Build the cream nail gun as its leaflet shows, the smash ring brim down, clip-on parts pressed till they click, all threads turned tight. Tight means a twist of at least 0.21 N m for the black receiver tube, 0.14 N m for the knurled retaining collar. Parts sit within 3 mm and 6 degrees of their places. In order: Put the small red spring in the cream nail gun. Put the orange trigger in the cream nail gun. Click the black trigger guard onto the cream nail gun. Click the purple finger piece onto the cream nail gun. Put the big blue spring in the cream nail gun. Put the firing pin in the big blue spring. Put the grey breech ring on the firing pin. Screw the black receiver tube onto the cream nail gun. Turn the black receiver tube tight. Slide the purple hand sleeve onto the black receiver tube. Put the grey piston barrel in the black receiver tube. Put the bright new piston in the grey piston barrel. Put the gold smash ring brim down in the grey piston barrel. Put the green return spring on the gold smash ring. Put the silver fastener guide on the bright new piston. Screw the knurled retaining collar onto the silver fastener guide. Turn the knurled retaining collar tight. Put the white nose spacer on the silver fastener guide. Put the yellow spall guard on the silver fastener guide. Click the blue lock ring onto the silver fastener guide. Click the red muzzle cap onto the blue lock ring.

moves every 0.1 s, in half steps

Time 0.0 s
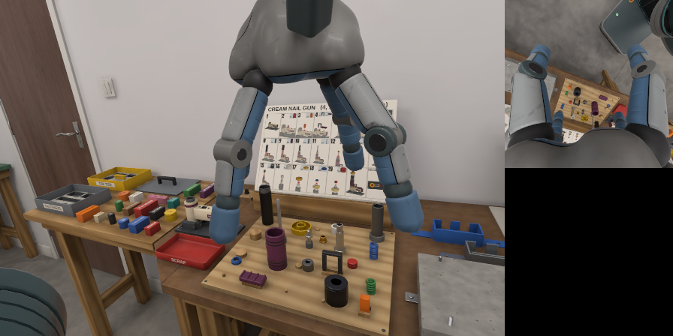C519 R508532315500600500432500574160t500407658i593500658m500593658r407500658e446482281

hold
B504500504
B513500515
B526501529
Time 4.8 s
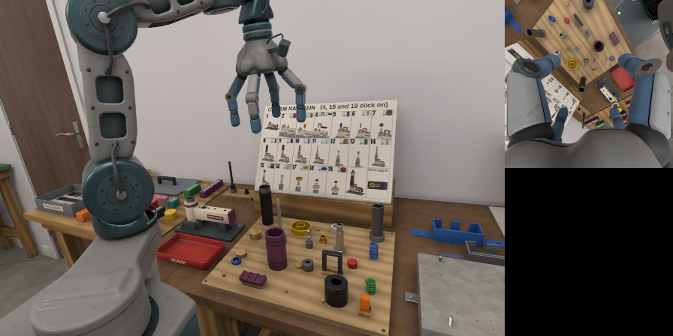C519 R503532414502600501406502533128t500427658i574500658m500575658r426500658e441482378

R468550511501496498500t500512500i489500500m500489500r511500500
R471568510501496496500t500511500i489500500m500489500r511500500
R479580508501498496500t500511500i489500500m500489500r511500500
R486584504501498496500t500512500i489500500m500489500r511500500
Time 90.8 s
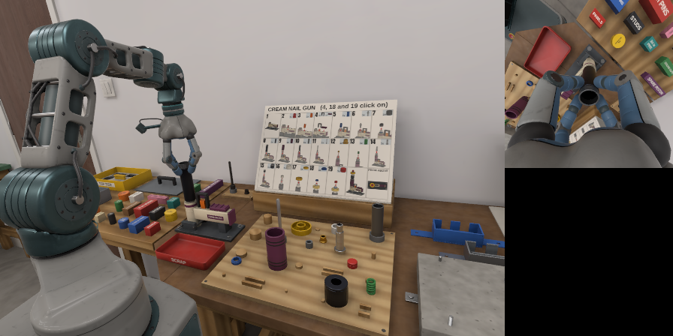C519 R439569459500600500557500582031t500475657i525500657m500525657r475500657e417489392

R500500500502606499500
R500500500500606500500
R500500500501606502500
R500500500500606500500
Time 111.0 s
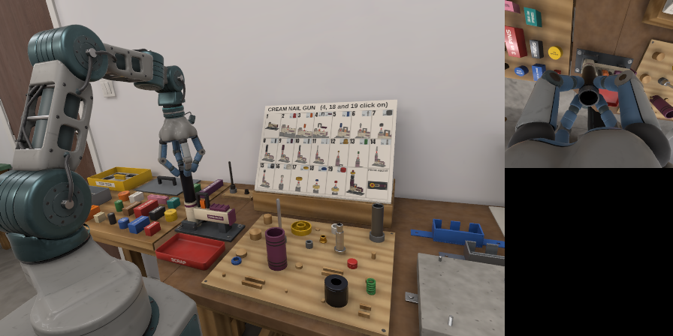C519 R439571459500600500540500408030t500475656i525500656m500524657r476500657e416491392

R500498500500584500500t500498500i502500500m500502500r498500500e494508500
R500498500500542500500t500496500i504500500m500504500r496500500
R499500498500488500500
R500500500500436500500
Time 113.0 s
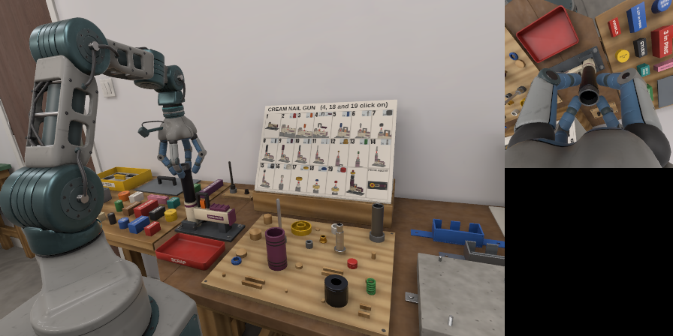C519 R439570459500600500499500600043t500469658i531500658m500531657r469500657e418488392

R499500498500394500500
R500500500500394500500
R501500502500394500500
R500498500500394500500
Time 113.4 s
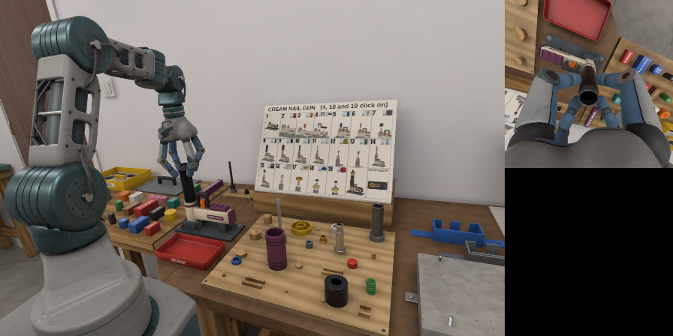C519 R439571459500600500429500570043t500469658i531500658m500531657r469500657e419488392

R499500498500394500500e500500500
R500500500500394500500
R500500500499394498500
R500500500500394500500
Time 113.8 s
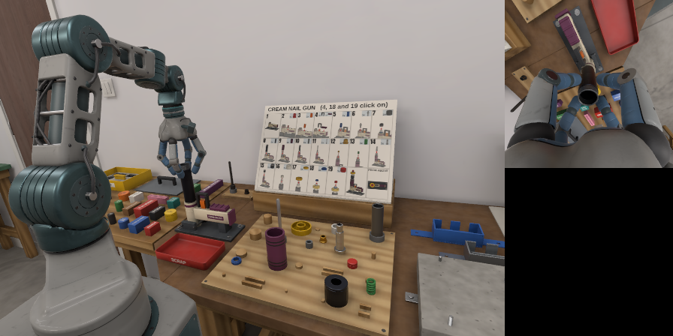C519 R439570459500600500400500500043t500469658i531500658m500531657r469500657e420487392

R500500500500396500500t500506500i494500500m500496501r504500501
R500500500500394500500m500496501
R500500500500416500500t500506500i494500500m500495500r504500500
R502500499500458500500t500501500m500494500r506500500
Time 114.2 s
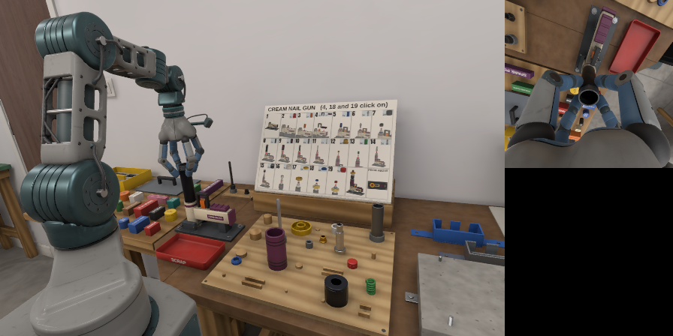C519 R439571459500600499425500434035t500474658i527500658m500527658r473500658e422486392

Ri500500499m500494499
Rt500503499i497500499m500498499r501500499
Rt500509496i488500495m500491495r509500495
R500500500500508500500t500514494i480500492m500484492r516500492
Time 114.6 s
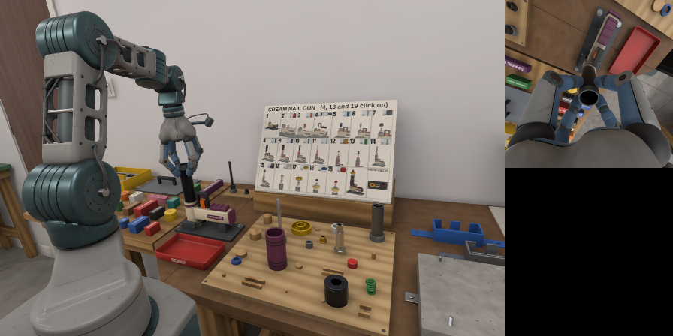C519 R439571459500600500428500431031t500475658i525500658m500525658r475500657e422486392

R500498500500544500500i481500491m500482492r517500492
R500498500500582500500e487506499
R498498501502602499500t500514494i479500490m500480491r519500491
R498498501502606499500t500515493i477500489m500478489r521500490
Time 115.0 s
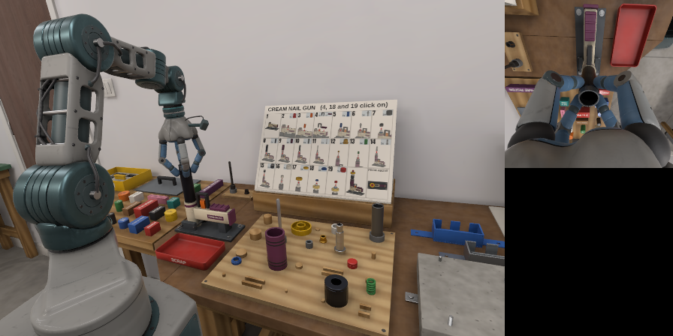C519 R439571459500600500404500473029t500475657i524500657m500524657r475500657e420487392

R500498500500606500500t500517492i475500487m500477488r523500488
R500498500500606500500
R500498500500606500500
R500498500500606500500
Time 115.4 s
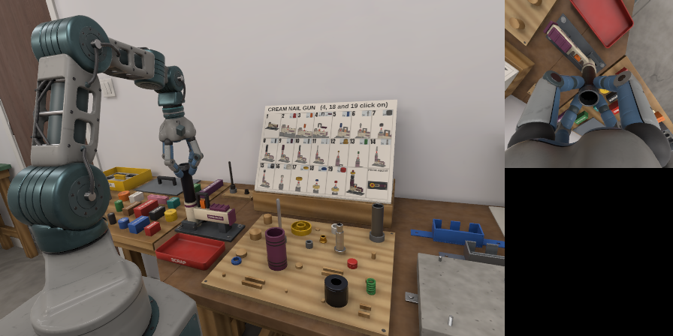C519 R439571459500600500413500549029t500476657i524500657m500524657r476500657e419488392

R500498500500608500500
R500498500500608500500
R500498500500606500500
R500498500500606500500e491508498
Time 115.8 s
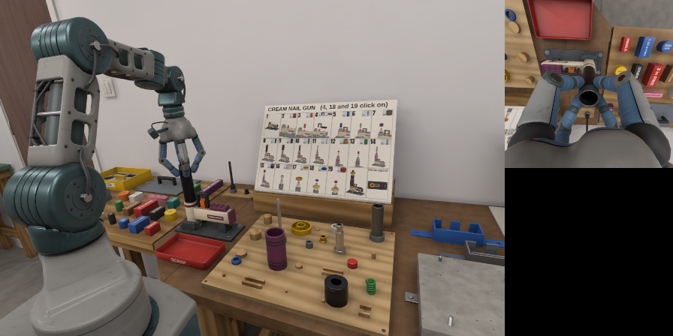C519 R439571459500600500472500596029t500476657i524500657m500524657r476500657e419488392

R499498498500606500500
R499498498500606500500
R500498500500606500500
R499498498500606500500
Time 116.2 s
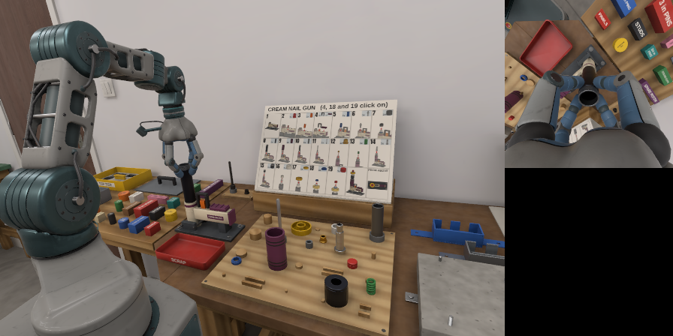C519 R439571459500600500548500588029t500476657i524500657m500524657r476500657e417489392

R499498498500606500500
R499498498500606500500
R499498498500606500500
R499498498500606500500
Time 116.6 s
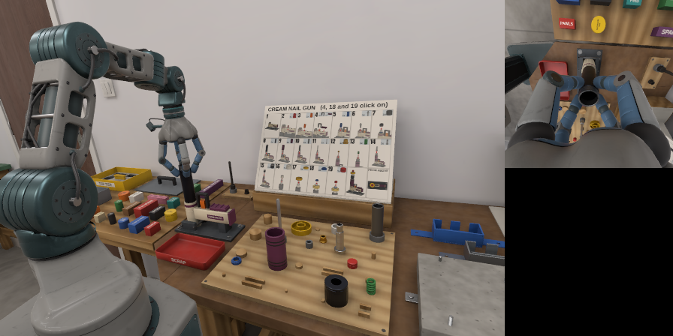C519 R439571459500600500596500529029t500476657i524500657m500524657r476500657e417490392

R499498498500606500500
R498498499500606500500e492508500
R498498499500606500500
R498498499502606499500
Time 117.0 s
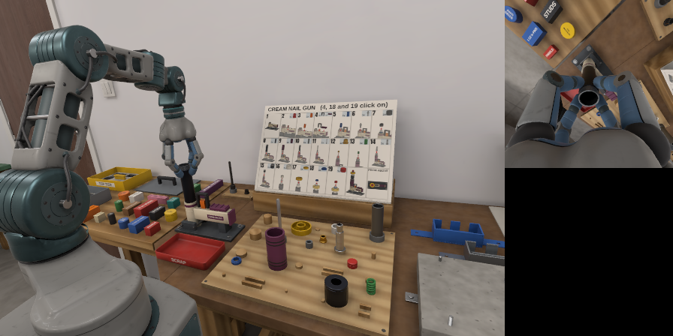C519 R439571459500600500589500454029t500476657i524500657m500524657r476500657e416491392

R500498500500606500500
R500496500500606500500
R500498500500608500500
R498498499500602500500
